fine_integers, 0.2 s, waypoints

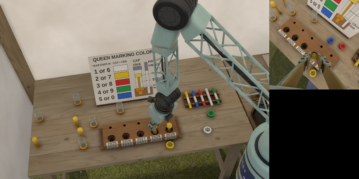R 502 -336 112, 14 -21 -97, -82 -57 0, 27. Base. Camera 656 580 1540, -4 -64 -77, -99 14 -6
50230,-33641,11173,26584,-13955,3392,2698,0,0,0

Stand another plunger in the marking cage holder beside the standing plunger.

50285,-33679,10891,26604,-13967,3414,1935,-34,-4,0
